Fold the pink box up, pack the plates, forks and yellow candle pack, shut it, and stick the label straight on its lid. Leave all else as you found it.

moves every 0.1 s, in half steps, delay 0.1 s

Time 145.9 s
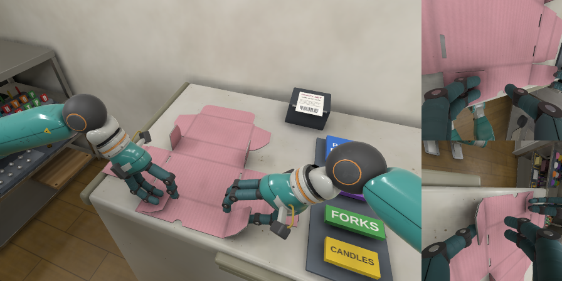C542 R512606318442579520425439525040t500471646i512527646m488527646e585565242 L472610331552584484580446473037t500529645i512475646m488475646e369581333

R472486511 Li500483504m500484503
R472488511
R472490513 Li500483503m500483502
R472494513
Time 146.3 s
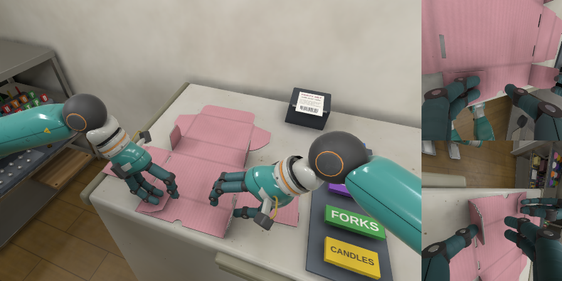C542 R505603320442579520425439525040t500470646i512527646m488527646e583566249 L472610331552584484580446473038t500529645i512474646m488474646e370580333

R470500513t500502499 Li500482503m500483502
R470506513 Lm500483502
R470512513
R472516513 Li500482503m500482502
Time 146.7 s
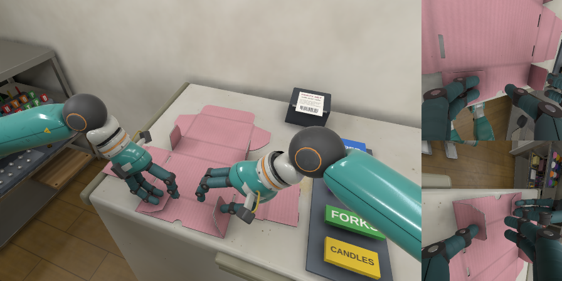C542 R499603322442579520425439525040t500471645i512527646m488527646e581568254 L473610331552584484579446473039t500529645i512473646m488473646e370580333

R476518511e489506520
R480524509
R484524507t500501500
R490522506 Li500482503
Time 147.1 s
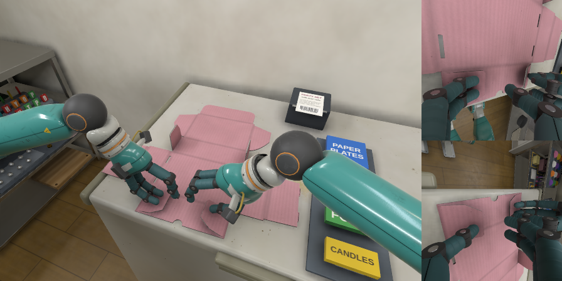C542 R494608324442579520425439525039t500472645i512527646m488527646e578570258 L473610331552584484579445473039t500529645i512473646m488473646e370581333

R494520506
R498520504 Lm500482502
R498518502
R498516502t500497501 Li500482503m500481502
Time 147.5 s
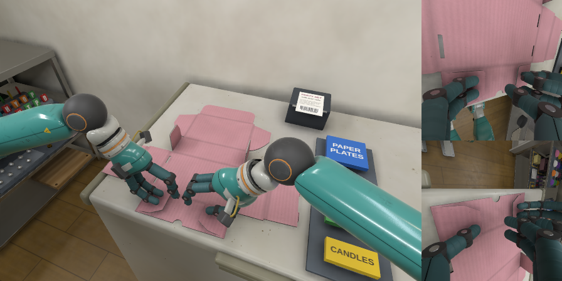C542 R493611324442579520425438525035t500475644i512527646m488527646e577572259 L473610331552584484579445473039t500529645i512472646m488473646e370580333

Rt500495502 Lm500482503
Rt500493503
Rt500492503
R500508502t500491503 L498522502
R512488496t500490503 L484498505
R530462491t500490503 L468472513m500481502
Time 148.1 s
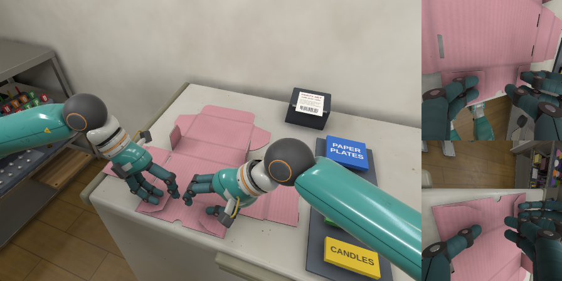C542 R493611324442579520425439525035t500475644i512527646m488527646e578571258 L473610331552584483579445473040t500529645i512471647m488472647e369580333

R551446484t500492502 L449452518m500485501
R561446478500500500500t500497501 L437444522i500496500m500505499
R561456484498500496500t500503499 L427454529500502500500i500512498m500514498
R554464498496500492500t500505498 L423468539i500516497m500515498
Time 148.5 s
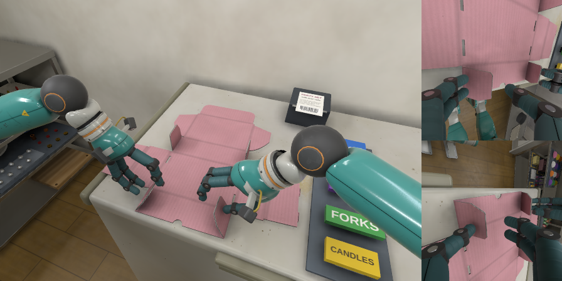C542 R502601321442579520425439525045t500465647i512527646m488527646e582566252 L463601335552584483579445474056t500529645i512456649m488456649e361574332

R531474523495500484500 L424488555
R508484544491500474500t500498499i500505500m500505500 L427504569i500507499m500505499
R488492556489500470500t500488500i500514500m500514500 L431514576
R476496559489500468500t500480500i500521500m500521500 L433516578
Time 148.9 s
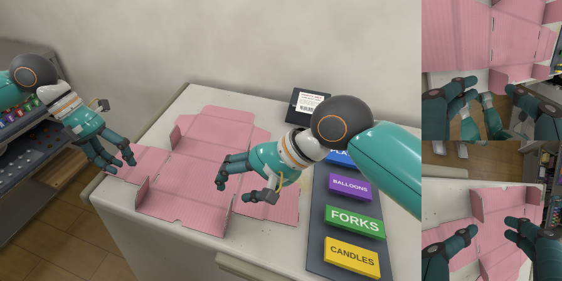C542 R510596325452586516419449528042t500469645i512528646m488528646e581561256 L447598346552584483579445473041t500529645i512471647m488471647e350569327

R464502557489500466500t500476500i500526500m500526500 L433516578
R454508556489500466500t500482500 L435518576500500500500
R444512556489500466500e413472593 L437522568
R438516554491500468500 L446528556
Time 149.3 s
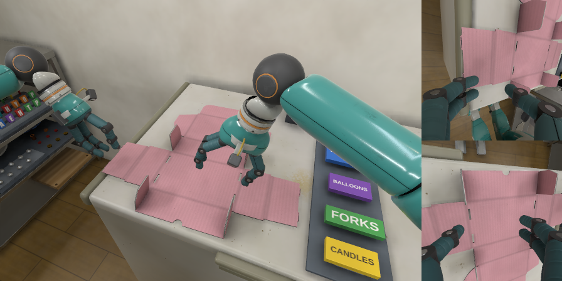C542 R502597339477597507408476531095t500443646i512556647m488556647e562555283 L431602365552584482579445473040t500529645i512472647m488472646e347569324

R436516552491500468500i500501500m500501500 L452536544
R440516548491502470500 L461538533
R461510531495502480500 L477526517
L494510506
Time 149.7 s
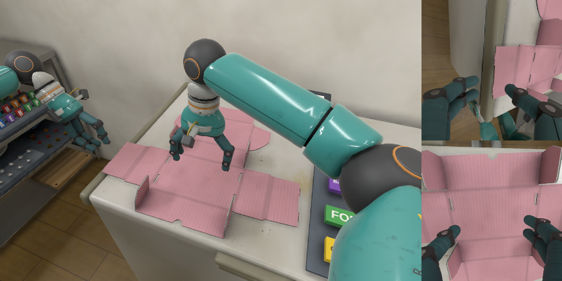C542 R491600348497600501405497532099t500442646i512558647m488558647e544552295 L422608373552584482579445473040t500529645i512472647m488472646e347571324

hold
hold
hold
hold
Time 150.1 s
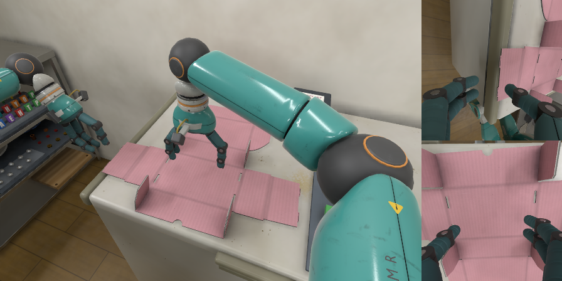C542 R490600349501600500405500532099t500441646i512558647m488558647e541551296 L421610374552584483579445473040t500529645i512472647m488472646e347571324

Rt500497500i500502500m500502500
R500500500t500486497i500514498m500514498
Rt500473491i500529492m500529492
Rt500466485i500534487m500534487
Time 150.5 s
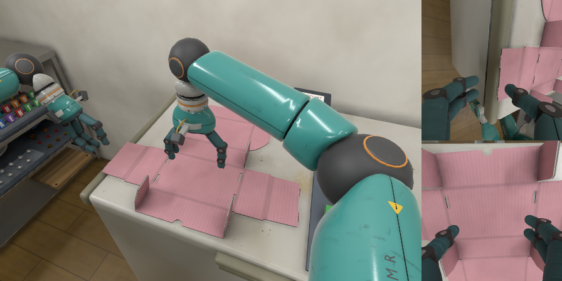C542 R490600349500600500405500532107t500437645i512561647m488561647e541551296 L421610374552584483579445473040t500529645i512472647m488472646e347571324

Rt500472485i500531484m500531484
Rt500482487i500519488m500519488
hold
Rt500496496
